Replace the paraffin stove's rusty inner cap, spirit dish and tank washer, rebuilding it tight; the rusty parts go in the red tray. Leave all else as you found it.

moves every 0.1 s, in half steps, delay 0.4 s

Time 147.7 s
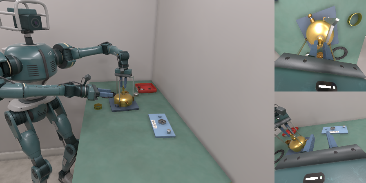C523 R465596477591519537538501407040e357570411 L477614540500600500401500515018e440558605

L500500500500376500500
L500500500500376500500
L500500500500378500500e498490499
L500500500500380500500
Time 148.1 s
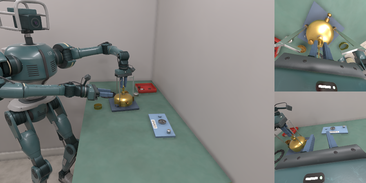C523 R465596477591519537538501407040e357570411 L477614540500600500426500433018e440558605

L500498500500378500500
L500500500500378500500
L500500500502378501500
L500500500502394501482
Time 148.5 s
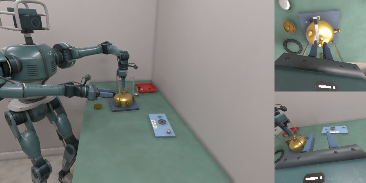C523 R465596477591519537538500407040e357570411 L477614540500600499507499400018e440557605

L500500500500476500500e501494498
L500500500500568500500
L500500500500614500500
L500500500500620500500
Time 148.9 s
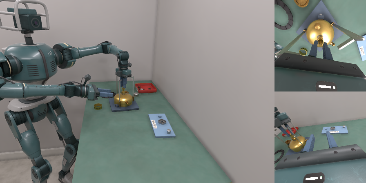C523 R465596477591519537538501407040e357570411 L477614540500600500582500442018e440556605

L500500500500622500500
L500500500500622500500e500500500
L500500500500624500500
L501500498500624500500
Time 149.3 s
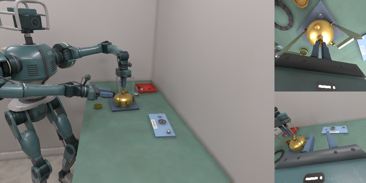C523 R465596477591519537538500407040e357570411 L477614540501600500565500424010e440556605

L501500498500624500500
L501500498500622500500e501498498
L501500498500622500500
L501500496500624500500
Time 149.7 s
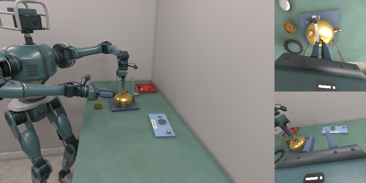C523 R465596477591519537538500407040e357570411 L477614540501600500482500402010e440557605

L501500496500622500500
L499500496500622500500
L499500496500622500500e501498498
L499500498500622500500
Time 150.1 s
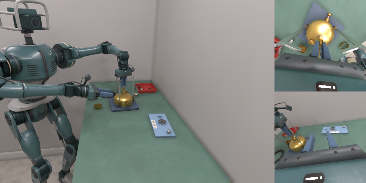C523 R465596477591519537538500407040e357570411 L477614540501600500412500452010e440558605

L497500497500624500500
L497500497500622500500
L497500497500622500500e500498500
L497500497500622500500
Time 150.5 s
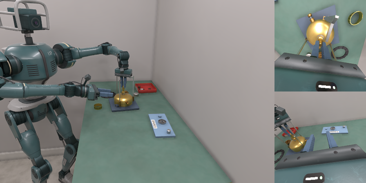C523 R465596477591519537538500407040e357570411 L478614540500600500408500538010e440558605

L497500497500624500500
L496500499500624500500
L496500499502624501500
L496500499502614501500e501498498
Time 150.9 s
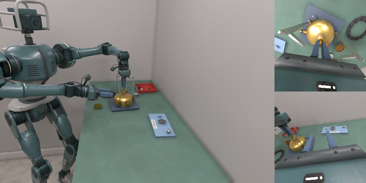C523 R465596477591519537538501407040e357570411 L478614540500600500472500596010e440559605

L496500499500574500500
L498500499500528500500
hold
hold
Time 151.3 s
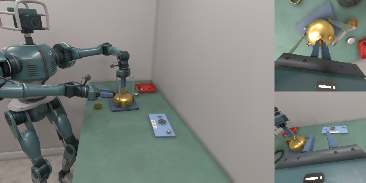C523 R465596477591519537538501407040e357570411 L478614540501600500557500582010e440560605

L498500501500450500510
L498500501499402502508
L498500499500378500500
L500500500500378500500e501494498
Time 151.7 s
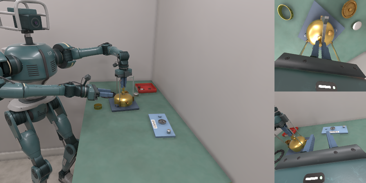C523 R465596477591519537538501407040e357570411 L478614540501600500581500559010e440559605

L500500500500378500500
L500500500500378500500
L500502500500376500500
L500500500500376500500e501496498
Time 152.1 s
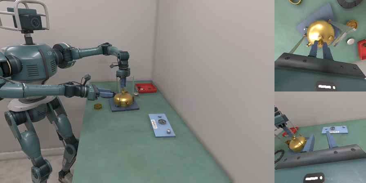C523 R465596477591519537538500407040e357570411 L477614540500600500536500593018e440560605

L500500500500376500500
L500500500500378500500
L500500500500378500500e501494498
L500500500500378500500
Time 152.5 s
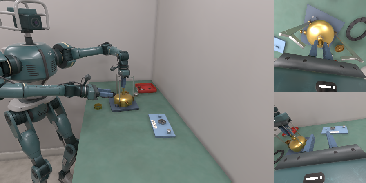C523 R465596477591519537538500407040e357570411 L477614540500600500450500587018e440559605

L500498500500378500500
L500500500500378500500
L502500501500376500500e497494503
L500500500500378500500
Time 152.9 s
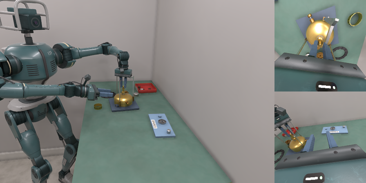C523 R465596477591519537538501407040e357570411 L477614540500600500401500515018e440558605

L500500500500378500500
L500500500500378500500
L500500500500376500500e501496498
L500500500500378500500
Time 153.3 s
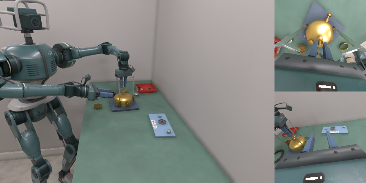C523 R465596477591519537538500407040e357570411 L477614540500600500426500433018e440558605

L500500500500378500500
L500500500500378500500e501494496
L500500500502376501500
L500500500500394500482
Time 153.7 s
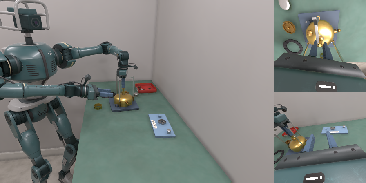C523 R465596477591519537538501407040e357570411 L478614540500600500506499400018e440557605

L500500500500476500500
L500500500500566500500
L500500500500614500500e501498498
L500500500500622500500
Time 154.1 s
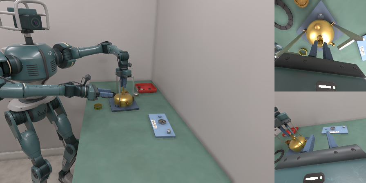C523 R465596477591519537538501407040e357570411 L477614540500600500581500442018e440556605

L500500500500622500500
L500500500500622500500
L501500498500622500500e500500500
L501500498500624500500
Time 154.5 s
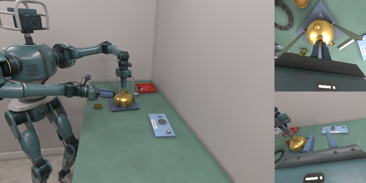C523 R465596477591519537538500407040e357570411 L477614540500600500565500424010e440557605

L501500498500624500500
L499500498500624500500
L498500499500624500500e499502502
L498500499500624500500
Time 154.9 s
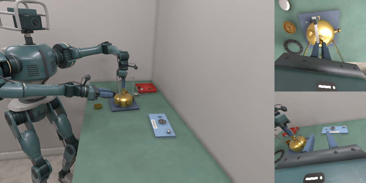C523 R465596477591519537538500407040e357570411 L478614540500600500483500401011e440557605

L498500499499624502500
L498500499499622502500e500500500
L498500499500622500500
L498500499500624500500
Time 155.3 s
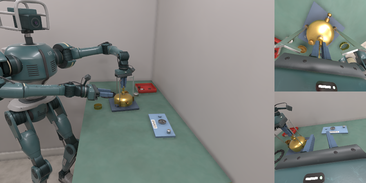C523 R465596477591519537538501407040e357570411 L478614540501600500412501452011e440558605

L500500500500626500500
L500500500500624500500e500502500
L502500501500624500500
L500500500500624500500
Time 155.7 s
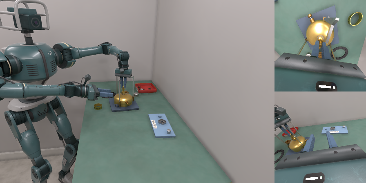C523 R465596477591519537538501407040e357570411 L478614540500600500407500538011e440558605

L500500500500626500500e500500500
L501500498500626500500
L501500498500624500500
L501500498500616500500
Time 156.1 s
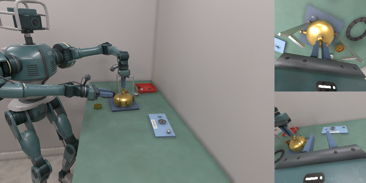C523 R465596477591519537538500407040e357570411 L477614540500600500471500596011e440559605

L499500498500574500500
L498500499500530500500
hold
hold
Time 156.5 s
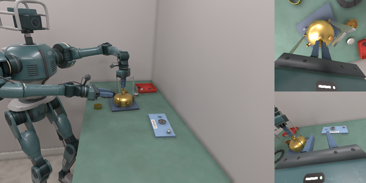C523 R465596477591519537538500407040e357570411 L478614540500600500557500582011e440560605

L498500499500500500510
L499500498500500500508
hold
hold
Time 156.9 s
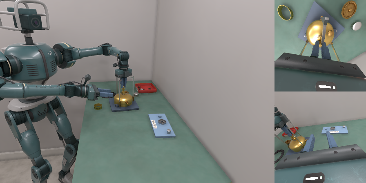C523 R465596477591519537538501407040e357570411 L478614540501600500581499559010e440560605

L501498502
L502482501e498486501
L502466499500496500500
L512464487503482497500
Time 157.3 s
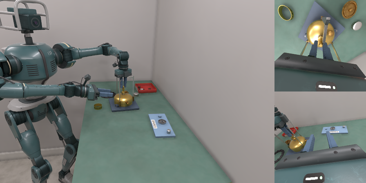C523 R465596477591519537538500407040e357570411 L477614539501600500581499559018e440560605

L525472476504462493503
L540484470506432487500
L545492471505406481504
L543496481503394474500
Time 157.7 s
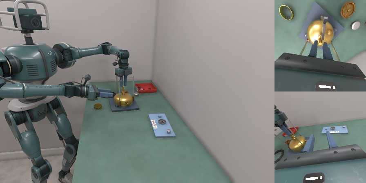C523 R465596477591519537538501407040e357570411 L478610540501600500580500560018e440558605

L541496493500390471505
L539494501497390468500e505486474
L538494504493390465505
L538492504488390461500
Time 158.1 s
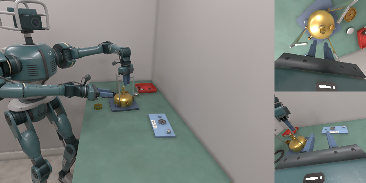C523 R465596477591519537538501407040e357570411 L485606534508599506544491589024e444555596

L537492508483392458504
L535492510479394457500
L535492510478396454505
L537492510472398451500
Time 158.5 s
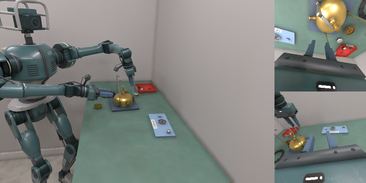C523 R465596477591519537538500407040e357570411 L494605533522596517465492593034e445553590

L534490512469400448505
L534490512466402445500e501498490
L534490512464406442504e501500488
L534490514459408439500
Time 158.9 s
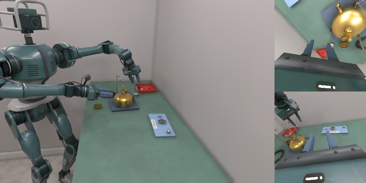C523 R465596477591519537538500407040e357570411 L501603535535590526412522541043e446554587

L534490514457412438504
L534490514453416437500
L534490514450418434500
L537490515447422431500
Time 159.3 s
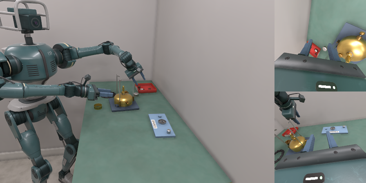C523 R465596477591519537538501407040e357570411 L509601538548580536425558468052e446554584

L541490516447428431500
L549490518447434431500
L552494521449444436503
L547502519463462454500
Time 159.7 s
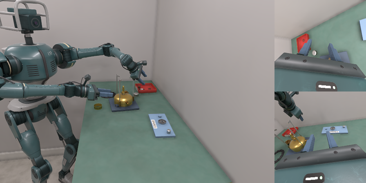C523 R465596477591519537538501407040e357570411 L516599541558569544491558419056e447557582

L537510515480480476500
L521508508493492490500
L508504502497498497503
L501500498500500500500
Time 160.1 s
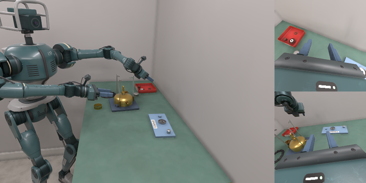C523 R465596477591519537538501407040e357570411 L526597545566556550552514416056e448562580

hold
hold
hold
B501499500
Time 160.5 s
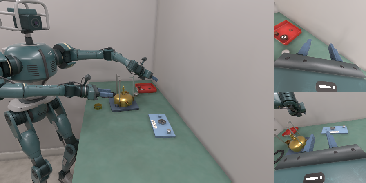C523 R465596477591519537538501407040e357570411 L531598547568553551560499420059e448564579

B504495500
L500500500 B507490500
B511485500
B515480500
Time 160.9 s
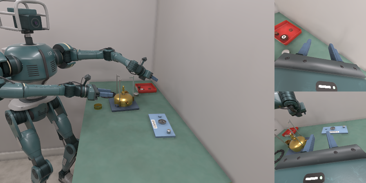C523 R465596477591519537538500407040e357570411 L531598547568553551560500420059e448564578

B519476500
B522472500
B525468500
B527466500
